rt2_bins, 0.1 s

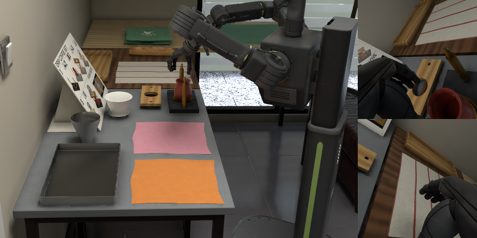R 536 -267 160, 1 0 -100, 100 10 1, 81, tips 13 -17 100, 18 94 101, 3 95 102, -11 95 99, -24 92 83. L 498 -37 151, 2 -4 -100, -99 17 -3, 60, tips 13 -4 104, 18 -75 105, 3 -77 106, -11 -75 102, -23 -73 92. Base. Camera -324 1724 795, 39 -83 -41, -90 -43 2

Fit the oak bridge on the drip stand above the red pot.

0 141 141 124 128 127 133 0 128 127 128 128 128 128 128 128 128 128 128 128 128 128 128 139 142 127 127 121 128 126 128 127 128 128 131 128 128 132 128 128 129 128 128 130 128 128 128 128
